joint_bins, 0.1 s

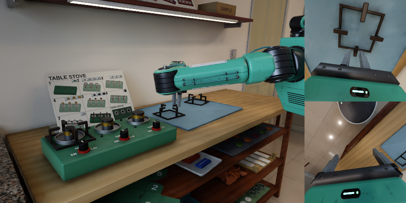R joints 116 53 -80 135 -57 100 -77, 341 -198 295, 0 0 -100, 28 96 0, 110. L joints 68 63 -69 102 81 -93 -37, 567 395 58, 0 0 -100, 96 29 0, 28. Torso joints 571. Base. Camera -522 961 381, 91 -35 -24, -36 -93 0

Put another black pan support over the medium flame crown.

128 128 128 128 128 128 128 255 126 128 127 127 127 130 128 64 128 128 128 128
